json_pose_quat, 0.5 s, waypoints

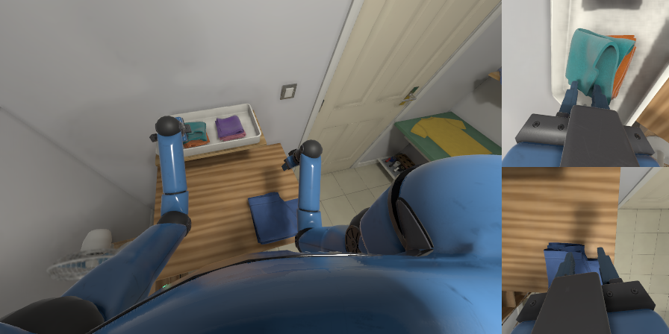R 491 -316 1062, 34 6 -94, 17 -99 0, 45. L 716 138 1194, 67 0 -74, -74 0 -67, 29. Base. Camera 98 -18 1750, 53 -14 -84, -26 -97 0
{"right": {"position": [0.491, -0.316, 1.062], "rotation": [0.014, -0.981, -0.085, -0.173], "gripper": 0.045}, "left": {"position": [0.716, 0.138, 1.194], "rotation": [0.255, -0.657, 0.661, -0.256], "gripper": 0.029}, "base": [0.000, 0.000, 0.000]}

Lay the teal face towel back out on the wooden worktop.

{"left": {"position": [0.735, 0.139, 1.186], "rotation": [0.264, -0.654, 0.657, -0.265]}}
